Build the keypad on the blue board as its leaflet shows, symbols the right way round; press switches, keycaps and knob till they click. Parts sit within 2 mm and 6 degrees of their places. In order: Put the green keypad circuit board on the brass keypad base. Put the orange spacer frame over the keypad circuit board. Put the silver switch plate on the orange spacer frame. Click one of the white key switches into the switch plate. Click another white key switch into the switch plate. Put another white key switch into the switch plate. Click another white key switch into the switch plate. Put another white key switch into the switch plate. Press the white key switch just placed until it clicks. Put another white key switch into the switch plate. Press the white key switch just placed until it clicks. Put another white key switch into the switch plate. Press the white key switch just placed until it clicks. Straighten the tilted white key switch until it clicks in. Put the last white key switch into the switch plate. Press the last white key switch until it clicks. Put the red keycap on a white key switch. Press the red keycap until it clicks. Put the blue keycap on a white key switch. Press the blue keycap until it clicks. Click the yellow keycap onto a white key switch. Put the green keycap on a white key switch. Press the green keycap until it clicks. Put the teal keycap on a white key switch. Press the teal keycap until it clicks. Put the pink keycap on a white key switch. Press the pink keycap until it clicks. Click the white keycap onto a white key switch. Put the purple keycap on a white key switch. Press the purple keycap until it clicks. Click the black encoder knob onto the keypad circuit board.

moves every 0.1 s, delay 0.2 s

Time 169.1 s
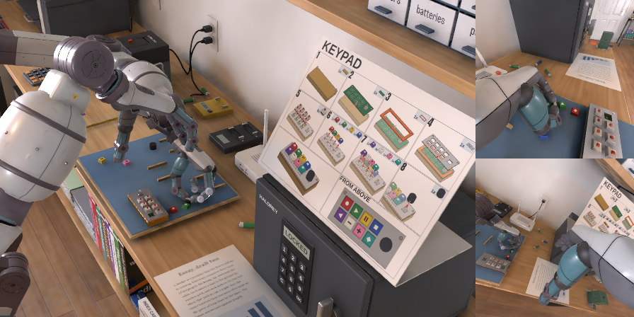C535 R456672501500600500592500540119t521486652i530630654m506630655e375692428 L469748553483584449405500532001t524459633i527430635m509445591e392709688

L500496500m500500496
L500494500t501496499m500500496
L500495500m500500496
L500497500501501500500
L499499501502501500500m500499497
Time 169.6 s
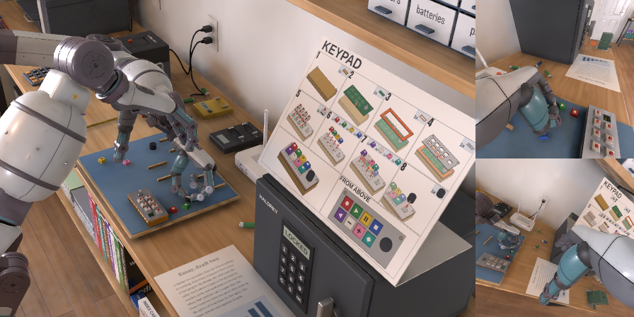C535 R456672501500600500592500540119t521486652i530630654m506630655e375692428 L469747553483584449405501532001t524459633i527430635m509446585e392708688

L499500501503500499500
L499500502505500499500
L499499502506500498500
L499498503507500497500
L499499503508500497500
